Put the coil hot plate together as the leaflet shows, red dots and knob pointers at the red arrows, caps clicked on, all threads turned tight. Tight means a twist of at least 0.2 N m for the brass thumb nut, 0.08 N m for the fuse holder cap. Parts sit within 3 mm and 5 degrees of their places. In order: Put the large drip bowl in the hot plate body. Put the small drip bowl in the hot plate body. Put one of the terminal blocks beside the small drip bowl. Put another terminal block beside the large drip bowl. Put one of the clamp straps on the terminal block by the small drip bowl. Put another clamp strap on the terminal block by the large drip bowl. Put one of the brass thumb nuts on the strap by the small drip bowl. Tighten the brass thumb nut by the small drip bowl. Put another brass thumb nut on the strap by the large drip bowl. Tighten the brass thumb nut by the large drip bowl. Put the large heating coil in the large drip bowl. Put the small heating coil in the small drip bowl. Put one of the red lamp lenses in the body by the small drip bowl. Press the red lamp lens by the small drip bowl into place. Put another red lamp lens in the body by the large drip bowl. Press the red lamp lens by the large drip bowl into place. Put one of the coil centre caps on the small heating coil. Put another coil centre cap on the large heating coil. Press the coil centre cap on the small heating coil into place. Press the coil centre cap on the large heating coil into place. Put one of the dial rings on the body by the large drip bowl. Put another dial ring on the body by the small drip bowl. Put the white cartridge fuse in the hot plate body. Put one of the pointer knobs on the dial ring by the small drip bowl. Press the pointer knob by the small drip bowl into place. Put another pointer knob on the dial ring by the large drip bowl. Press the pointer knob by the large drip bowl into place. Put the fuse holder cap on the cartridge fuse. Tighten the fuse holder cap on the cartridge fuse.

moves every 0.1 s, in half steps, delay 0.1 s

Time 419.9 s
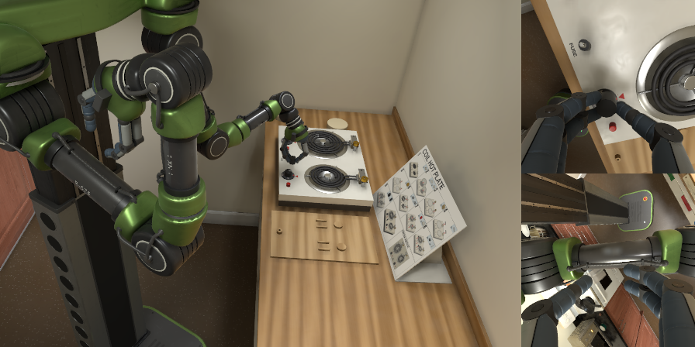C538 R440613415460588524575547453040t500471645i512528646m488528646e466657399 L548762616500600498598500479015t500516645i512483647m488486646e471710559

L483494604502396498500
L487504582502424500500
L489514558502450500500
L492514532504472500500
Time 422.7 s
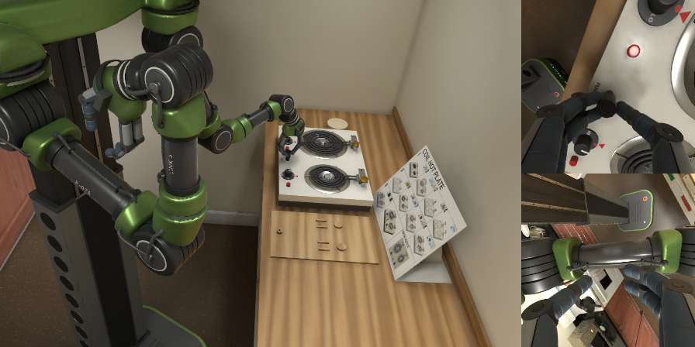C538 R440613415460588524575547453040t500471645i512528646m488528646e466657399 L546770632494600498595506530015t500517644i512484646m488486646e474708564

L494504496498628498500
L494504498498646498500
L496504498498652498500
L496504498498646496500
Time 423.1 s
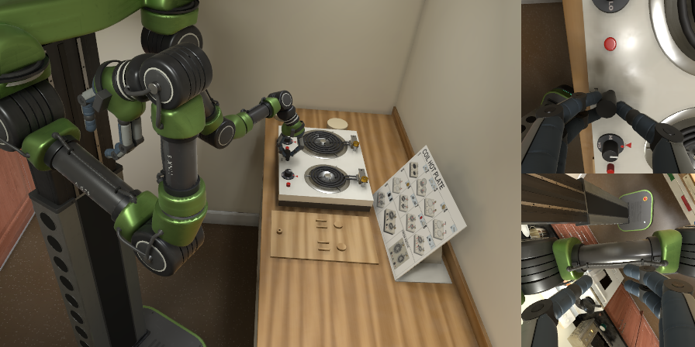C538 R440613415460588524575547453040t500471645i512528646m488528646e466657399 L545770631493600502597507477015t500517644i512484646m488486646e477705569

L496502498496608498500
L496502496496564498500
hold
hold
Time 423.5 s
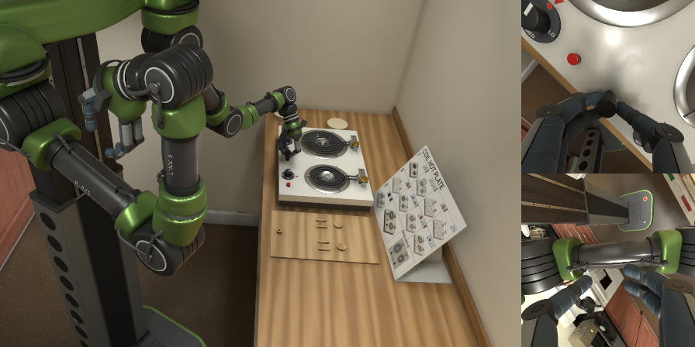C538 R440613416460588524575547453040t500471645i512528646m488528646e466657399 L546771631497600504562505422015t500517645i512484646m488487646e482700577

hold
hold
L488494504494484496500t500495499i500506498m500502499
L480490510492470494500t500499500i500501500m500499500
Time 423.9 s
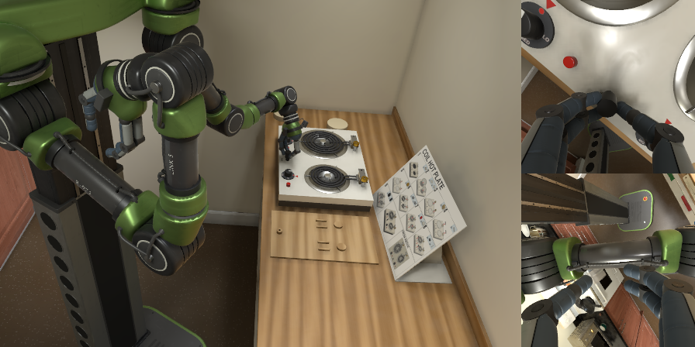C538 R440613416460588524575547453040t500471645i512528646m488528646e466657399 L546771631497600504560505420015t500517645i512484646m488487646e482700577

L468490506492456494500t500501500i500498500m500498500
L460490498494450496500t500501499i500496500m500496500
L456492494498448498500t500500498i500495500m500495500
L454494496500448498500t500500498i500495500m500492500
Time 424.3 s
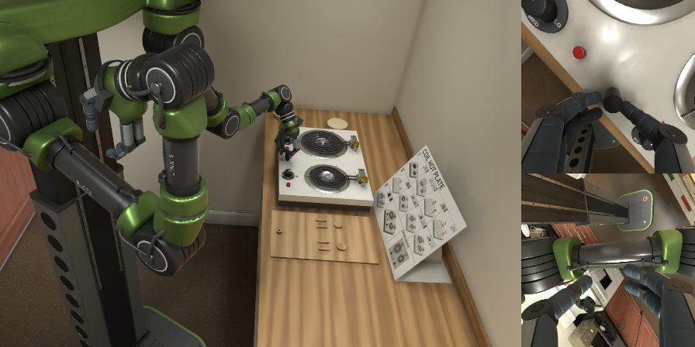C538 R440613415460588524575547453040t500471645i512528646m488528646e466657399 L542770631499600499576500435025t500525646i512482646m488485646e476704573

L448496502500448500500t500500499i500496500
L446498512500448500500m500495501
L466498534500448500500
L492500552500448500500
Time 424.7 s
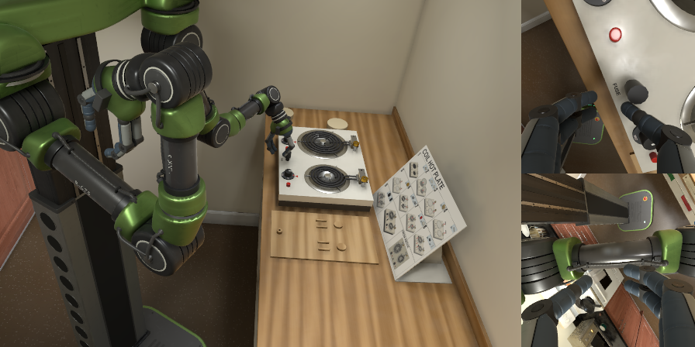C538 R440613416460588524575547453040t500471645i512528646m488528646e466657399 L534769632499600499591500459031t500525645i512477646m488478646e470707568

L526498542502450500500t500499501
L546498518502450500500
L548498490502450500500
L542496474502450500500
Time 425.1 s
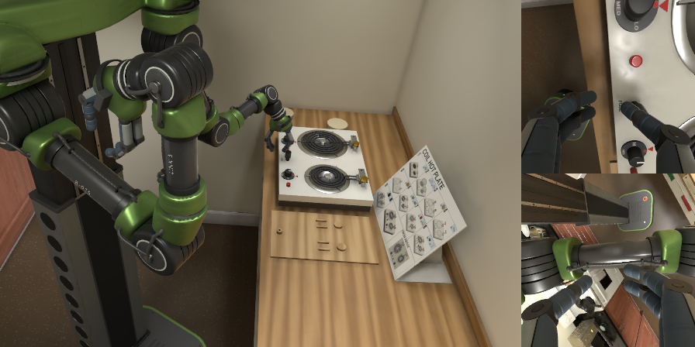C538 R440613416460588524575547453040t500471645i512528646m488528646e466657399 L537770638499600499599501483031t500524645i512477646m488477647e472706570

L530498464500450500500t500502500
L520498456500450498500
L512500450500450498500
L502498450500452500500
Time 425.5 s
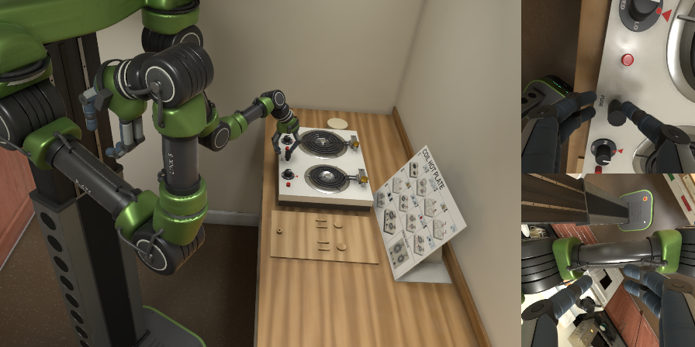C538 R440613416460588524575547453040t500471645i512528646m488528646e466657399 L543770634500600499599501514033t500527646i512477646m488477647e471709563

L492498452500458500500
L480498456500466500500t500496499
L458498462500478500500
L442498475t500495499
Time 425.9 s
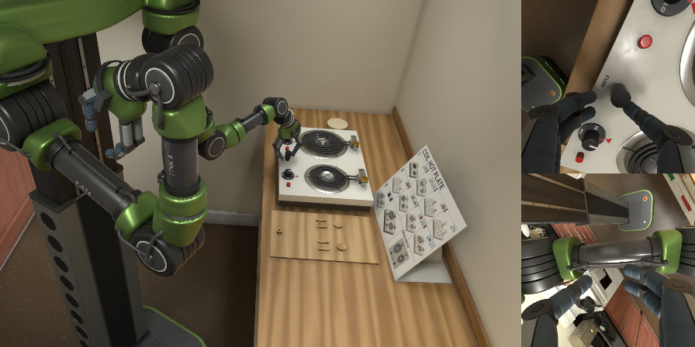C538 R440613415460588524575547453040t500471645i512528646m488528646e466657399 L543770627500600499594500534034t500528646i512477646m488477647e468711557

L436498513t500495499
L446500548
L483500564t500500501
L523500556t500502501
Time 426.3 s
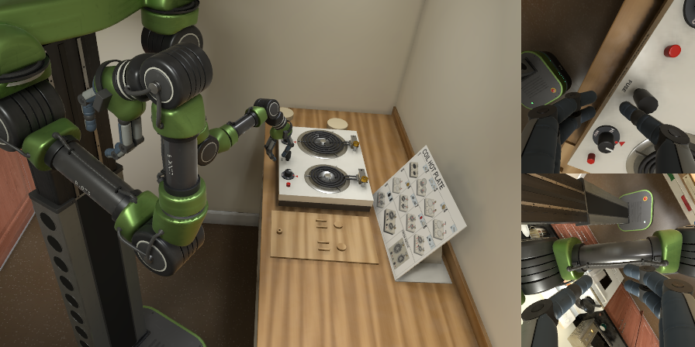C538 R440613415460588524575547453040t500471645i512528646m488528646e466657399 L534770628500600499592500539029t500523645i512477646m488477647e464712555

L544500534
L550498512t500501500
L542498490
L536498474t500503500
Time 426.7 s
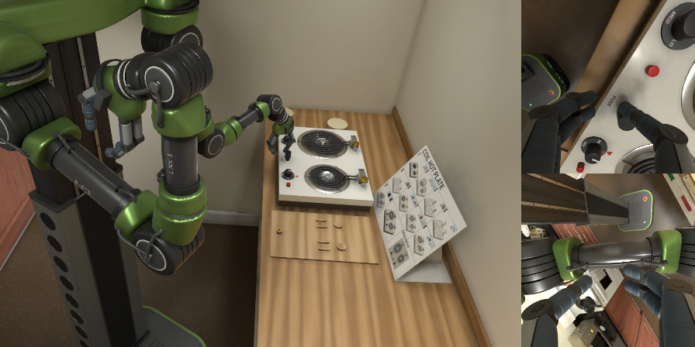C538 R440613416460588524575547453040t500471645i512528646m488528646e466657399 L539770634500600499592501539029t500522645i512477646m488477647e469710560

L522498462t500502500
L510498454
L494498454
L478498456t500496499
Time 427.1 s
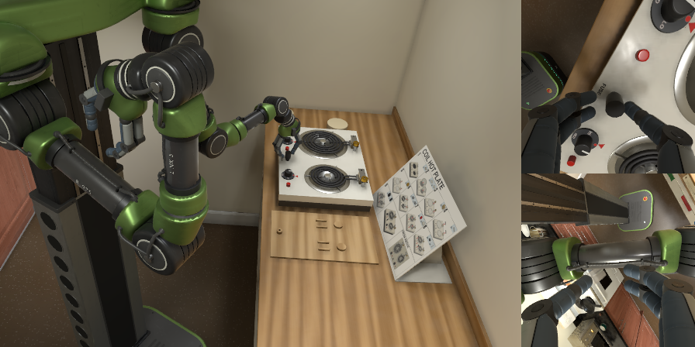C538 R440613416460588524575547453040t500471645i512528646m488528646e466657399 L544770629500600499592501539035t500529646i512477646m488477647e469711558

L458498462t500495499
L440498473t500494499
L434498513t500494499
L446500548
